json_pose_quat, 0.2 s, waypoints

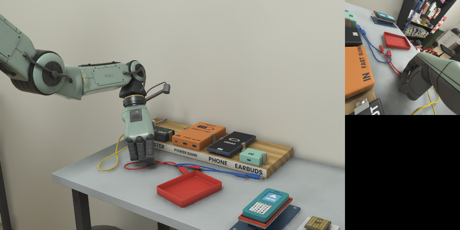R 628 136 3, 13 -4 -99, -50 -86 -4, 0, tips 22 51 130, 25 67 131, 8 53 89, -13 48 80. Base. Camera 80 -916 543, 48 81 -32, 85 -52 -3
{"arm": {"position": [0.628, 0.136, 0.003], "rotation": [0.000, -0.963, 0.260, -0.068], "gripper": 0.000, "thumb": [0.022, 0.051, 0.130], "index": [0.025, 0.067, 0.131], "middle": [0.008, 0.053, 0.089], "ring": [-0.013, 0.048, 0.080]}, "base": [0.000, 0.000, 0.000]}

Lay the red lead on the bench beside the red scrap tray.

{"arm": {"position": [0.625, 0.136, 0.010], "rotation": [-0.007, -0.975, 0.199, -0.095], "gripper": 0.001, "thumb": [0.025, 0.067, 0.119], "index": [0.028, 0.050, 0.121], "middle": [0.008, 0.053, 0.085], "ring": [-0.013, 0.048, 0.076]}}
